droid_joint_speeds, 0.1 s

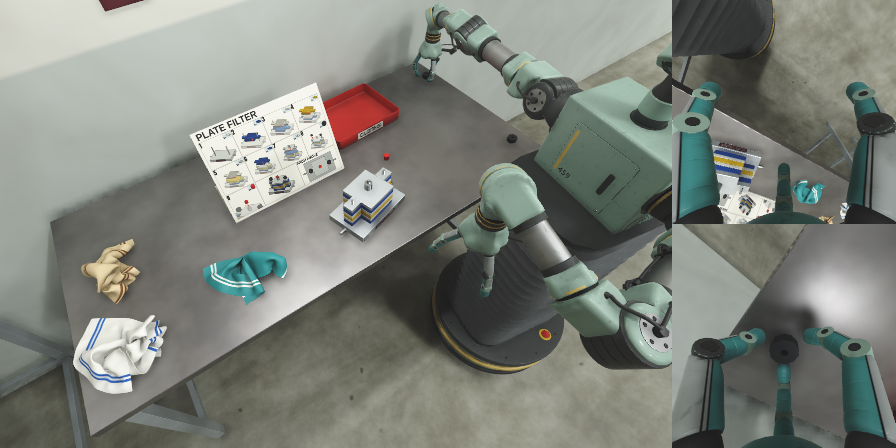R joints 11 93 -131 24 6 86 32, -21 -853 20, 0 0 -100, 94 35 0, 50, tips 0 -33 146, 28 16 147, -29 16 147. L joints 95 21 -73 104 -132 137 111, 443 55 211, 0 0 -100, 22 98 0, 142, tips 0 82 147, 71 -41 147, -71 -41 147. Torso joints 351. Base. Camera 836 307 913, -18 -54 -82, -92 38 -5

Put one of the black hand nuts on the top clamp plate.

[0.00, 0.00, 0.00, 0.00, 0.00, 0.00, 0.00, 0.65, 0.000, 0.000, 0.000, 0.000, 0.000, 0.000, 0.000, 0.000, 0.000, 0.00, 0.00, 0.00, 0.00, 0.00, 0.00, 0.00, 0.00, 0.000, 0.000, 0.000, 0.000, 0.000, 0.000, 0.000, 0.000, 0.000, 0.000, 0.000, 0.000, 0.00]
